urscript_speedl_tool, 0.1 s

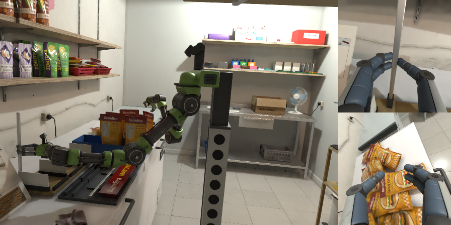R -155 372 2340, -16 63 76, 89 42 -17, 42, tips 0 -30 146, 12 29 147, -12 29 147. L -691 432 1241, -100 0 3, 3 -1 100, 6, tips 0 13 144, 12 -11 146, -12 -11 146. Base. Camera 1477, 1 17 99, 100 -6 0

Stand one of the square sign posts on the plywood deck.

speedl(in_tool([0.000, 0.000, 0.000, 0.00, 0.00, 0.00]), a=5) # right
rq_move(169) # right
set_thumb([0.000, 0.000, 0.000]) # right
set_index([0.000, 0.000, 0.000]) # right
set_middle([0.000, 0.000, 0.000]) # right
speedl(in_tool([-0.011, -0.004, 0.000, 0.00, 0.00, 0.00]), a=5) # left
rq_move(255) # left
set_thumb([0.000, 0.090, 0.040]) # left
set_index([0.000, -0.080, 0.030]) # left
set_middle([0.000, -0.080, 0.030]) # left
set_base([0.000, 0.000, 0.00])
